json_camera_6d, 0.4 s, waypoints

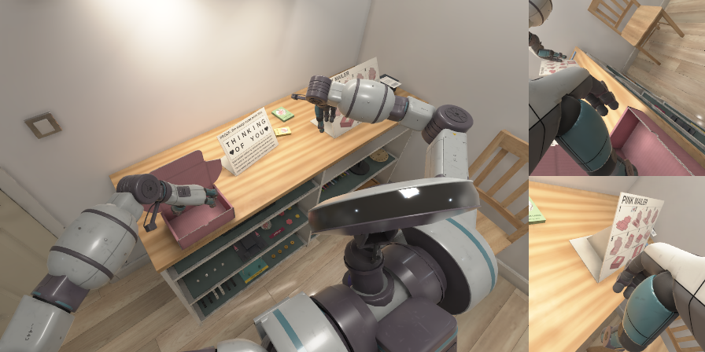R 268 -232 1222, 16 71 69, 48 -67 57, 60, tips 21 18 153, 30 98 155, 6 99 155. L -237 107 953, -11 37 92, -94 27 -22, 93, tips 21 -1 153, 30 -114 155, 6 -115 154. Base. Camera 1839, -1 -66 -75
{"right": {"position": [0.268, -0.232, 1.222], "rotation": [-0.862, -0.235, 0.449, 0.479, -0.667, 0.572], "gripper": 0.060, "thumb": [0.021, 0.018, 0.153], "index": [0.030, 0.098, 0.155], "middle": [0.006, 0.099, 0.155]}, "left": {"position": [-0.237, 0.107, 0.953], "rotation": [0.325, 0.889, -0.324, -0.940, 0.265, -0.216], "gripper": 0.093, "thumb": [0.021, -0.001, 0.153], "index": [0.030, -0.114, 0.155], "middle": [0.006, -0.115, 0.154]}, "base": [0.000, 0.000, 0.000]}

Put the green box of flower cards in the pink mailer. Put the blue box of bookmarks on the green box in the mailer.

{"right": {"position": [0.268, -0.232, 1.223], "rotation": [-0.862, -0.234, 0.449, 0.479, -0.666, 0.572], "gripper": 0.060, "thumb": [0.021, 0.019, 0.153], "index": [0.030, 0.098, 0.155], "middle": [0.006, 0.099, 0.155]}, "left": {"position": [-0.237, 0.107, 0.953], "rotation": [0.325, 0.888, -0.324, -0.940, 0.265, -0.217], "gripper": 0.093, "thumb": [0.021, -0.002, 0.153], "index": [0.030, -0.115, 0.155], "middle": [0.006, -0.115, 0.154]}, "base": [0.038, -0.066, -0.040]}
